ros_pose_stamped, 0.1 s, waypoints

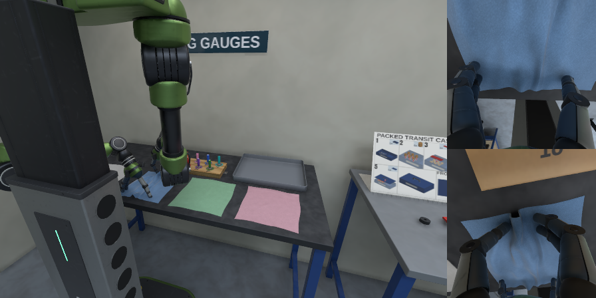R 428 77 7, 0 -1 -100, -7 -100 1, 39, tips 0 -27 145, 12 27 146, -12 32 146. L 230 92 6, -1 1 -100, -7 -100 -1, 126, tips 0 78 145, 12 -74 146, -12 -74 147. Base. Camera -465 -545 577, 89 26 -38, 28 -96 1
right_pose: {position: {x: 0.4278, y: 0.0771, z: 0.0067}, orientation: {x: 0.999, y: -0.036, z: 0.001, w: 0.007}}
right_gripper: {position: 0.0391}
right_thumb: {thumb_x: 0.0000, thumb_y: -0.0269, thumb_z: 0.1446}
right_index: {index_x: 0.0115, index_y: 0.0267, index_z: 0.1459}
right_middle: {middle_x: -0.0115, middle_y: 0.0319, middle_z: 0.1464}
left_pose: {position: {x: 0.2305, y: 0.0917, z: 0.0060}, orientation: {x: -0.999, y: 0.035, z: 0.003, w: 0.005}}
left_gripper: {position: 0.1261}
left_thumb: {thumb_x: 0.0000, thumb_y: 0.0778, thumb_z: 0.1448}
left_index: {index_x: 0.0115, index_y: -0.0740, index_z: 0.1463}
left_middle: {middle_x: -0.0115, middle_y: -0.0744, middle_z: 0.1468}
base: {forward: 0.0000, left: 0.0000, turn_left: 0.000}

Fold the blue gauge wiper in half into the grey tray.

right_pose: {position: {x: 0.4278, y: 0.0775, z: 0.0053}, orientation: {x: 0.999, y: -0.037, z: 0.000, w: 0.012}}
right_gripper: {position: 0.0099}
right_thumb: {thumb_x: 0.0000, thumb_y: -0.0070, thumb_z: 0.1375}
right_index: {index_x: 0.0115, index_y: 0.0107, index_z: 0.1417}
right_middle: {middle_x: -0.0115, middle_y: 0.0144, middle_z: 0.1421}
left_pose: {position: {x: 0.2306, y: 0.0922, z: 0.0055}, orientation: {x: -0.999, y: 0.034, z: 0.002, w: 0.011}}
left_thumb: {thumb_x: 0.0000, thumb_y: 0.0752, thumb_z: 0.1457}
left_index: {index_x: 0.0115, index_y: -0.0741, index_z: 0.1462}
left_middle: {middle_x: -0.0115, middle_y: -0.0736, middle_z: 0.1470}
base: {forward: -0.0005, left: 0.0005, turn_left: 0.000}
